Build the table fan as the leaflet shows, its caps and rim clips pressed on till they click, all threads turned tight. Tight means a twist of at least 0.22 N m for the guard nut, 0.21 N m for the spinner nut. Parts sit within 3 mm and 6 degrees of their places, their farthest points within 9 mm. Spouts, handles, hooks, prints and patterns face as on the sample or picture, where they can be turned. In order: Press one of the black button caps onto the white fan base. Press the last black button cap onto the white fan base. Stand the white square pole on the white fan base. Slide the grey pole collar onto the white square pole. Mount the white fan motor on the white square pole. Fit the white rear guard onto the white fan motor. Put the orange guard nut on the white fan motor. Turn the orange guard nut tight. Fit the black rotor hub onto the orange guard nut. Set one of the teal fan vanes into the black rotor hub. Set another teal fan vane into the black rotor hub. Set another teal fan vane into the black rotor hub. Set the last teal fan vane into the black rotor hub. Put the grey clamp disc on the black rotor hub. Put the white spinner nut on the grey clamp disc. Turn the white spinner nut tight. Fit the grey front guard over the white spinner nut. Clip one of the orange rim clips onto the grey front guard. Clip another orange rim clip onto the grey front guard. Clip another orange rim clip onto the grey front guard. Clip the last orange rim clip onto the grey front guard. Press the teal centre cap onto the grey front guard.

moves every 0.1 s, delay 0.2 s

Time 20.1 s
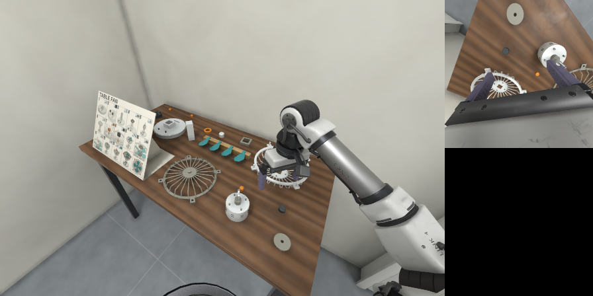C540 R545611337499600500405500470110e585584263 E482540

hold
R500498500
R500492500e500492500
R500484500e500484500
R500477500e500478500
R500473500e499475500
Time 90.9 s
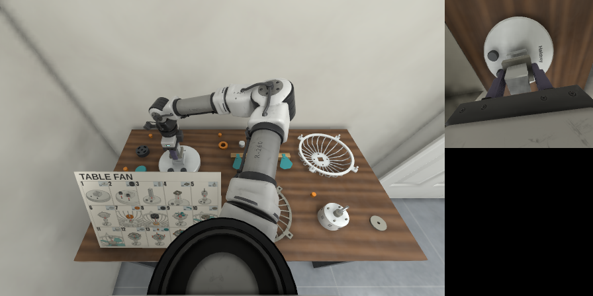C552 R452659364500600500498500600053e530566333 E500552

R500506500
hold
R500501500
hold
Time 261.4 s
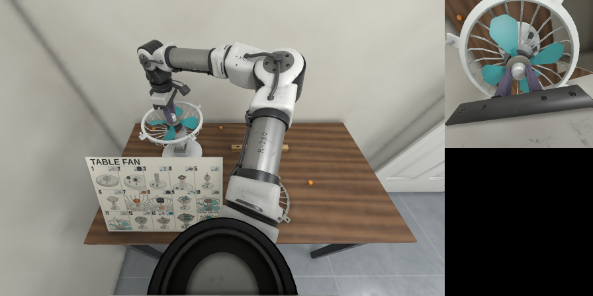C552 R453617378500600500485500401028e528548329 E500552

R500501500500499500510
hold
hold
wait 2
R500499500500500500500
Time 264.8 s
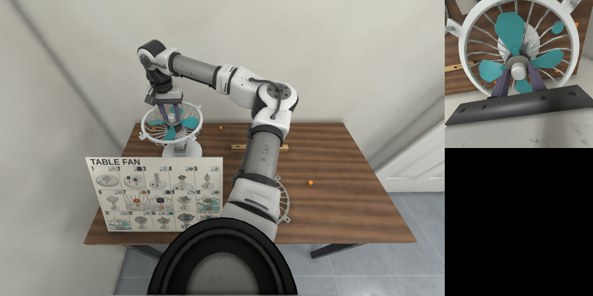C552 R453617378500600500403500477038e531566333 E500552

R500500500500454500500
R500500500500476500500
R500500500500493500500
hold
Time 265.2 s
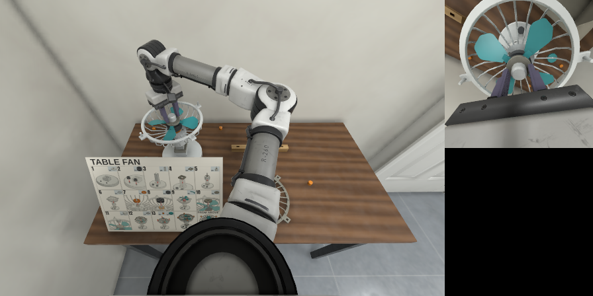C552 R453617378500600500433500425038e530567333 E500552

R500500500500500500462
hold
hold
hold
hold
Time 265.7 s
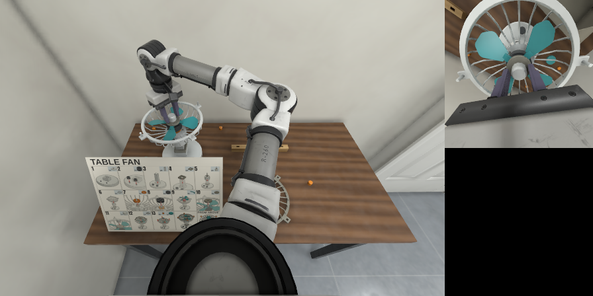C552 R453617378500600500434500425029e530567333 E500552

hold
R500500500500513500500
R500500500500534500500
R500500500500551500500
R500500500500557500500
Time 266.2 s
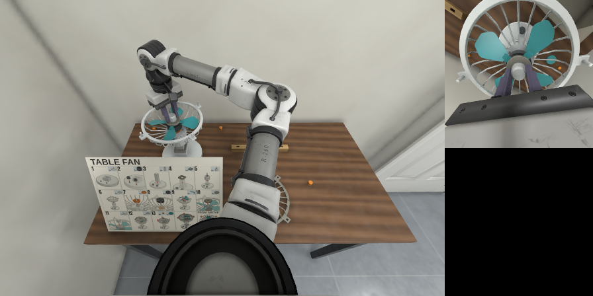C552 R453617378500600500425500433029e530567333 E500552

R500500500501558501500e501501500
R500501500501557501500
R500501500501557501500
R500501500500558500500
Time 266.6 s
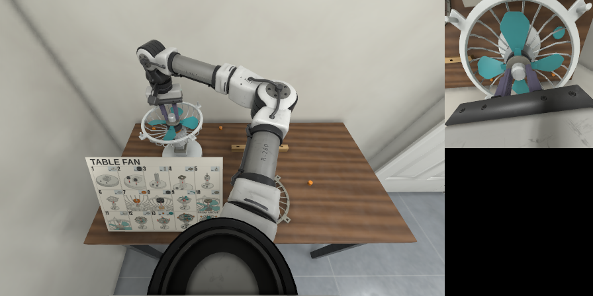C552 R453617378501600500400501506029e530566333 E500552

R499501501501558500500
R499501501501558500500
R500501501501558501500
R500501501501558501500
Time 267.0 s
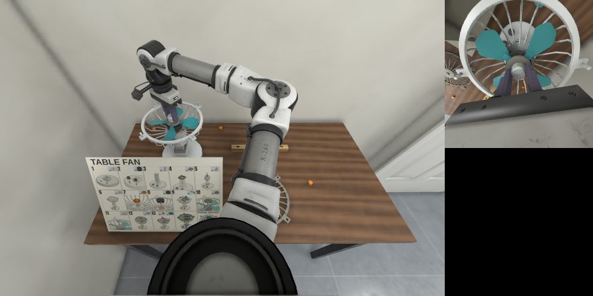C552 R453617378501600500436501577029e530564333 E500552

R500501501501558500500
R500501501501558500500
R500501501502558500500
R500501501502558500500
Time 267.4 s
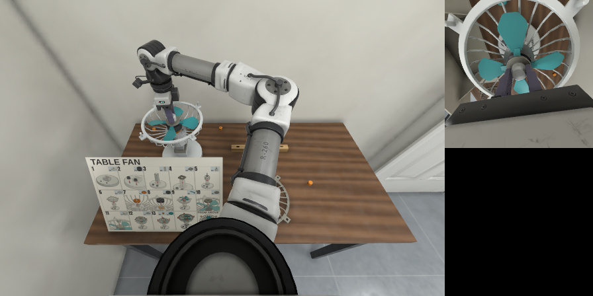C552 R453617378501600499512501599029e530562333 E500552

R500501501502557500500
R500501501501557499500e499494499
R500501501501558499500
R500501501501558499500
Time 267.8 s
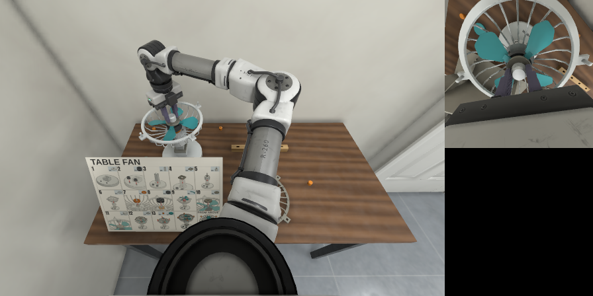C552 R453617378500600499586501551029e530559332 E500552

R501501500501558499500
R501501500501558499500
R501501501500558499500e499492498
R500501501500558499500
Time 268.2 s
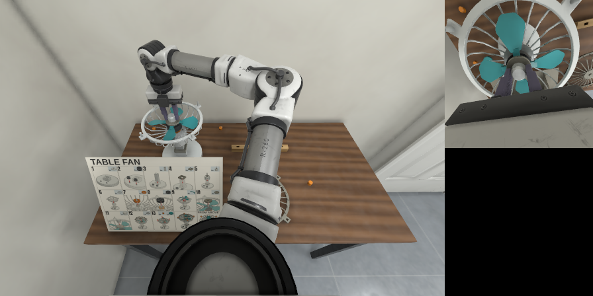C552 R453617378499600500598501482029e530555331 E500552

R500501500500557499500
R500501500500557499500
R500501500500558499500e498492498
R500501500500558500500
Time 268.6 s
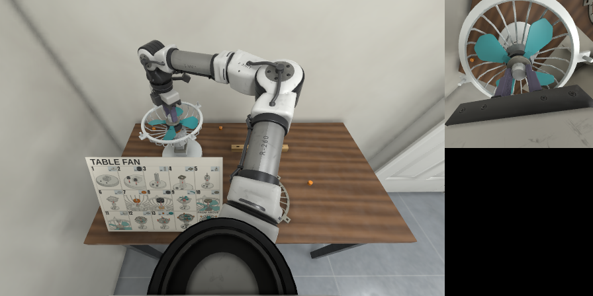C552 R453617378500600500546500411029e529551330 E500552

R500501500500546500500
R500501500500524500500
hold
hold
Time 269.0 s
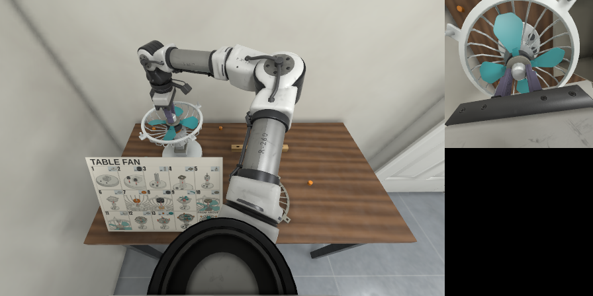C552 R453617378500600500488500401029e528549330 E500552

R500501500500500500510
hold
hold
hold
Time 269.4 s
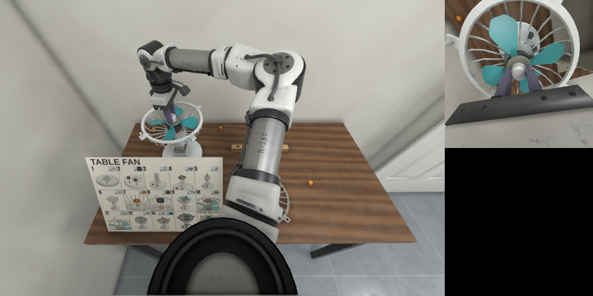C552 R453617378500600500485500401031e528548330 E500552

R500500500500496500500
R500499500500478500500
R500499500500458500500
R500500501500446500500
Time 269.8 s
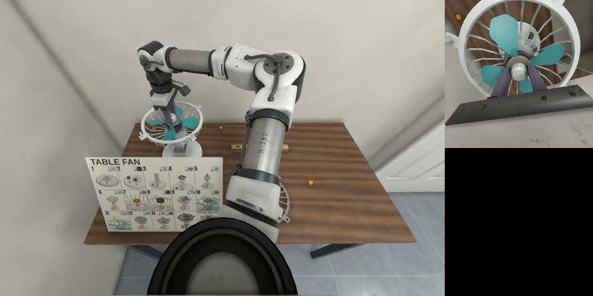C552 R453618378500600500505500400039e529549330 E500552

R500500500500444500500
R500500500500444500500
R500500500500444499500
R500500500500444500500
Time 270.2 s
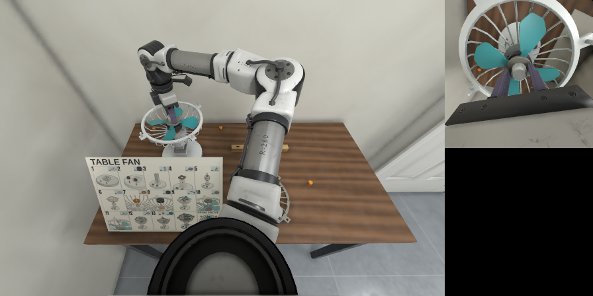C552 R453617378500600500567500426039e530553331 E500552

R500500500500444500500
R500500500499444500500
R500500500500444499500
R500500500500444500500
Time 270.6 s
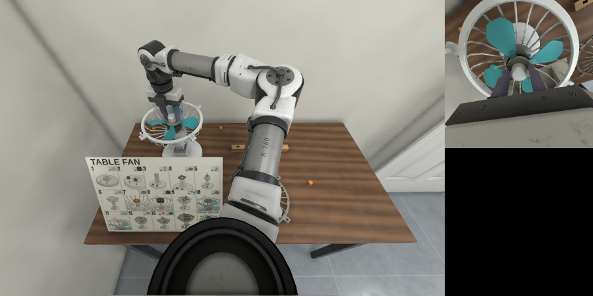C552 R453617378500600500600500496039e530557332 E500552

R500500500500444500500
R500501500500444500500
R500501500500444500500
R500500500499444500500
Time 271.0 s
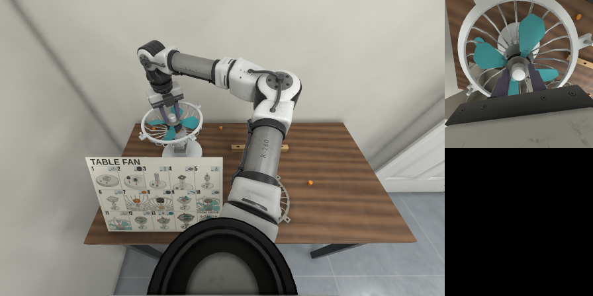C552 R453618378500600500566500575039e530560332 E500552

R500500500500444500500
R500500500500444500500
R500500500500444500500
R500500500500444500500
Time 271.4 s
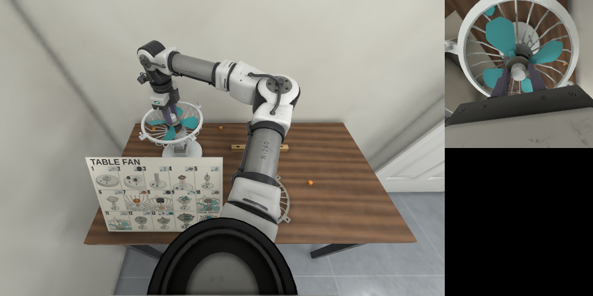C552 R453618378500600500503500600039e530562332 E500552

R500500500500448500500
R500500500500466499500
hold
hold
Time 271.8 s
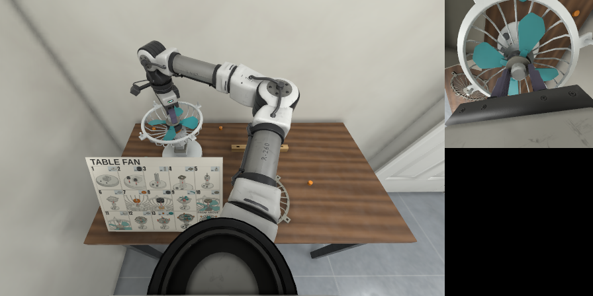C552 R453618378501600500438500579039e530564333 E500552

R500500500500500500461
hold
hold
hold
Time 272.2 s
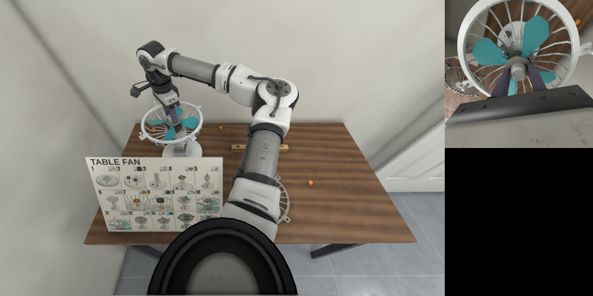C552 R453618378501600500438500578029e530564333 E500552

R500500500500504500500
R500500500500522500500
R500500500500541500500
R500500500500552501500
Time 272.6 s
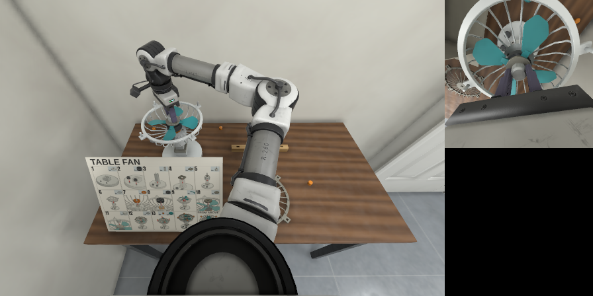C552 R453618378501600500447500585029e530564333 E500552

R500500500500555501500
R500500500500555501500e500499500
R500500500500555500500
R500500500501555500500
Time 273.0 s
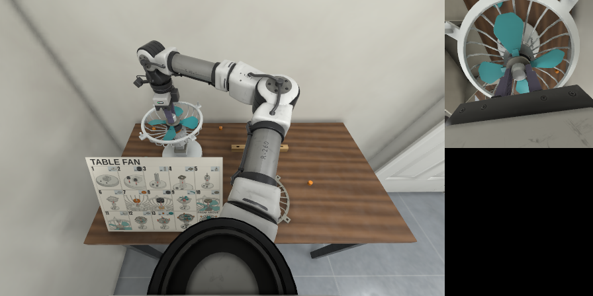C552 R453618378501600500519500598029e530562332 E500552

R500500500501555500500
R500500501501555500500
R500500501501555500500
R500500501501555500500
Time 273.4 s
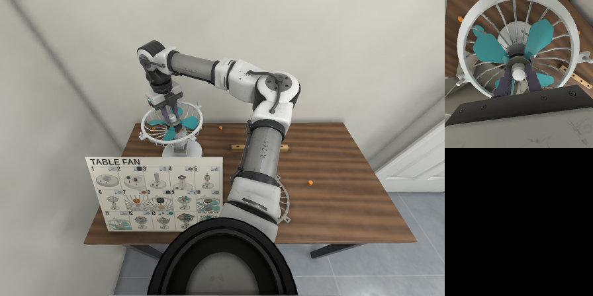C552 R453618378501600499588500548029e530559332 E500552

R500500501501555500500
R500500501501555500500
R500500501501555500500e500495499
R500500500501555500500
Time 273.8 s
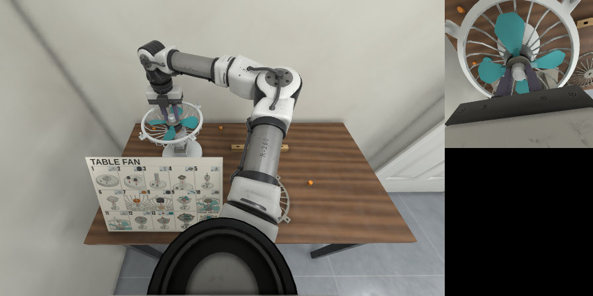C552 R453618378500600499598500483029e530556331 E500552

R500500500501553500500
R500500500501541500500
R500500501501529499500
R500500501500522500500
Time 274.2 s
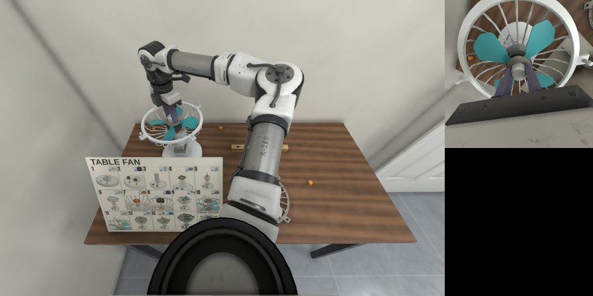C552 R453618378500600499564500423029e530554331 E500552

R500500501500520500500
R500500500500515500500
R500500500501510500500
R500500500501508500500
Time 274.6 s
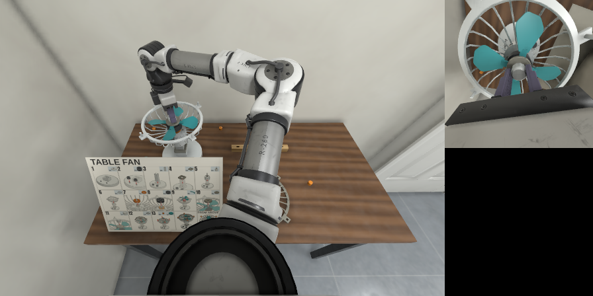C552 R453618378500600499540499408029e529552331 E500552

R500500501500508500500
R500500500500498500500
hold
hold
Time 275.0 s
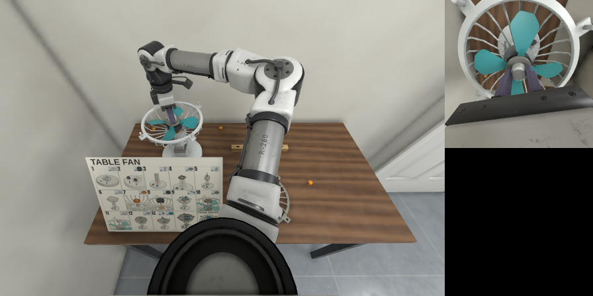C552 R453618378500600499536499407029e529552330 E500552

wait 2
R500500500500503500500
R500500500500507500500
R500500500500507500500
hold
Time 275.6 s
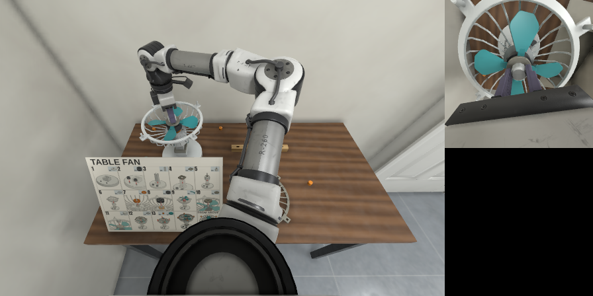C552 R453618378500600500534500406029e529552330 E500552

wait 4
R501500500
hold
hold
R500500500500497500500
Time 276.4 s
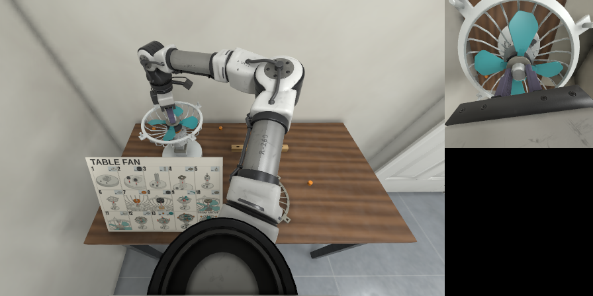C552 R453618378500600500532500405029e529552330 E500552

R500500500500493500511
hold
R500500500500497500500
hold
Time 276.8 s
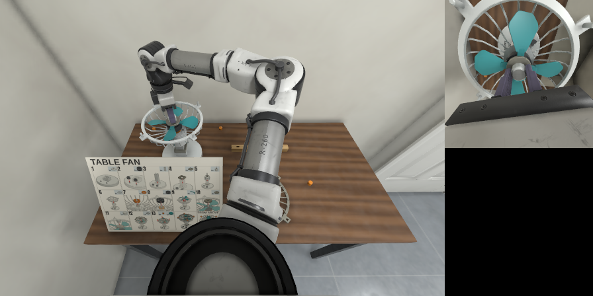C552 R453618378500600500537500407029e529552330 E500552

hold
hold
hold
hold
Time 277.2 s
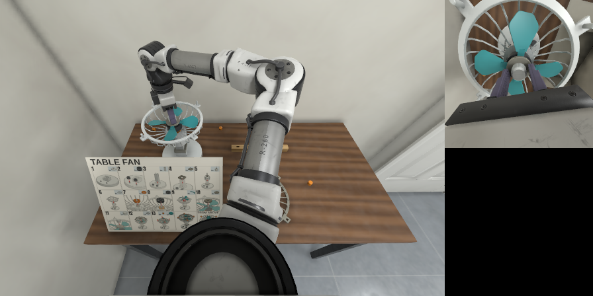C552 R453618378500600500538500408040e529552330 E500552

R500489500
R502478499
R507475498500499500500
R515483495500498500500
R530493492500496500500
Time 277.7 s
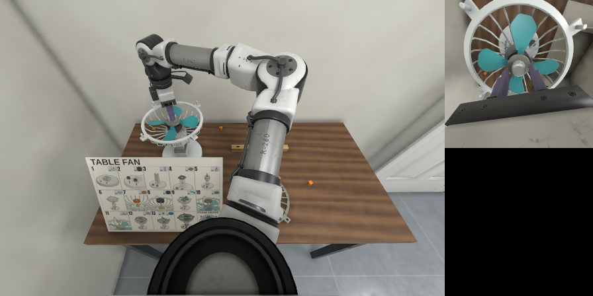C552 R455610377500600500539500408040e530549329 E500552

R543500488500493500500
R550506485499489500500
R552510483499485499490
R551513481500483499500
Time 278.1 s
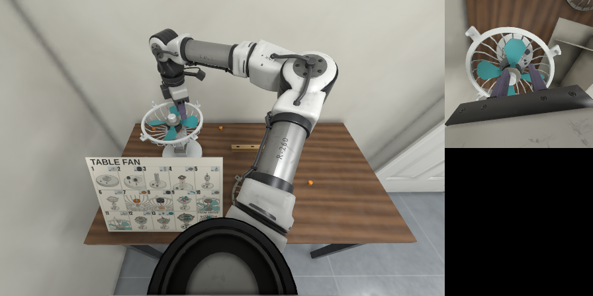C552 R470610373500600500548500412040e544547322 E500552

R551515480500482500500
R550517478499482500500
R548518477499482500500e539515467
R546519475500481500500
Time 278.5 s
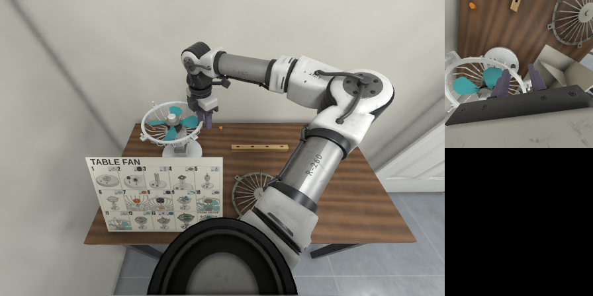C552 R493617364500600500570500429030e562550310 E500552

R545520473500481500500
R544520470499482499500
R542521468499482499500
R539524467499481500500
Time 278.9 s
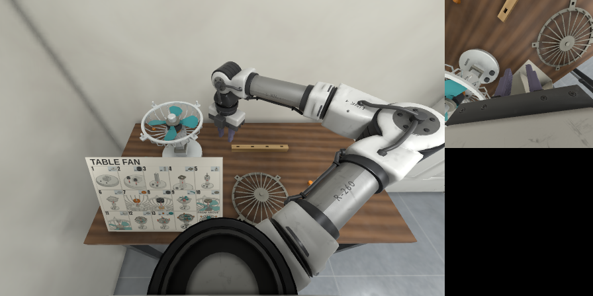C552 R511625352500600500586500450030e576556294 E500552

R536527467500481500500
R534531468500482500500
R531534469500482500500
R528538471499482500500
